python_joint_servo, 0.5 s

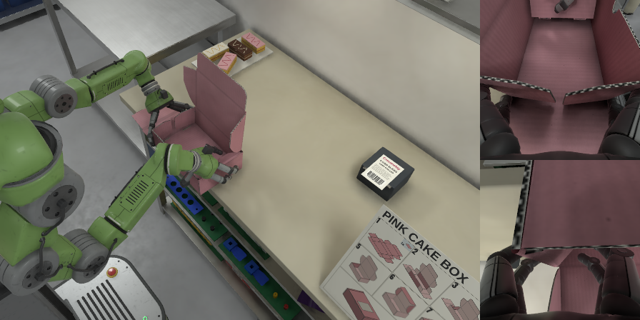R joints -12 -37 57 86 11 -74 -56, 548 -138 938, 71 -1 -70, 1 100 1, 62, tips 19 -37 147, 18 41 147, -18 37 147, -18 -37 147. L joints 11 -1 69 13 87 -114 23, 534 96 900, 0 -77 -64, -100 1 -1, 126, tips 19 97 130, 18 -101 129, -18 -86 140, -18 87 140. Torso joints 751. Base. Camera 64 -734 1958, 41 45 -79, 75 -66 2
right.servo_j([-0.207, -0.638, 1.002, 1.507, 0.188, -1.288, -0.970])
right.gripper.move(0.062)
right.move_thumb(0.019, -0.037, 0.147)
right.move_index(0.018, 0.041, 0.147)
right.move_middle(-0.018, 0.037, 0.147)
right.move_ring(-0.018, -0.037, 0.147)
left.servo_j([0.197, -0.018, 1.210, 0.234, 1.512, -1.989, 0.404])
left.gripper.move(0.126)
left.move_thumb(0.019, 0.097, 0.130)
left.move_index(0.018, -0.101, 0.129)
left.move_middle(-0.018, -0.086, 0.140)
left.move_ring(-0.018, 0.087, 0.140)
torso.move(0.751)
base.move(0.000, 0.000, 0.000)

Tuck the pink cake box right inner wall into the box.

right.servo_j([-0.178, -0.641, 0.985, 1.484, 0.179, -1.225, -1.014])
right.gripper.move(0.051)
right.move_thumb(0.019, -0.025, 0.147)
right.move_middle(-0.018, 0.025, 0.147)
right.move_ring(-0.018, -0.025, 0.147)
left.servo_j([0.191, 0.008, 1.172, 0.213, 1.494, -1.972, 0.384])
left.move_thumb(0.019, 0.096, 0.131)
left.move_index(0.018, -0.095, 0.134)
left.move_middle(-0.018, -0.075, 0.145)
left.move_ring(-0.018, 0.071, 0.147)
torso.move(0.758)
